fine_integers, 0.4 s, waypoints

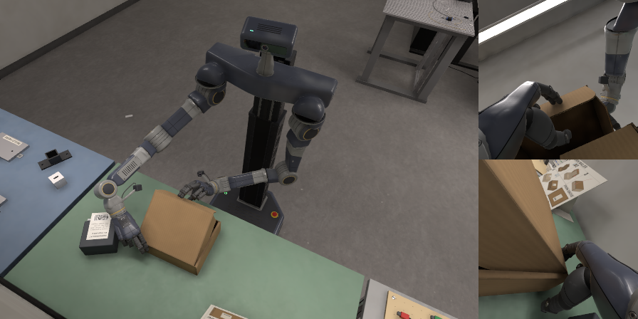R 678 -198 56, 8 16 -98, 43 88 18, 86, tips 15 -4 124, 25 98 126, 7 97 125, -10 40 66, -22 39 59. L 481 -114 136, 96 -29 -7, -8 -1 -100, 56, tips 15 -14 124, 24 -81 126, 7 -90 125, -10 -40 67, -22 -39 58. Base. Camera 1011 306 1174, -61 -23 -76, -43 90 7
67828,-19758,5591,6933,30113,2736,8585,1463,-359,12446,2457,9759,12585,655,9692,12532,-985,4033,6572,-2169,3933,5928,48106,-11440,13573,-11272,14699,-14008,5582,1493,-1439,12448,2355,-8078,12554,710,-8966,12532,-985,-4018,6712,-2191,-3935,5784,0,0,0

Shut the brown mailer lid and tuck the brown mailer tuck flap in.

67571,-19713,5191,6773,30204,2628,8339,1483,-418,12483,2701,9318,12677,648,9690,12533,-988,4025,6572,-2147,3905,5842,48718,-11438,11332,-12817,16003,-13348,4547,1511,-1478,12374,2342,-7933,12571,583,-7082,12472,-984,-4018,6612,-2176,-3937,5870,8,-2,-4
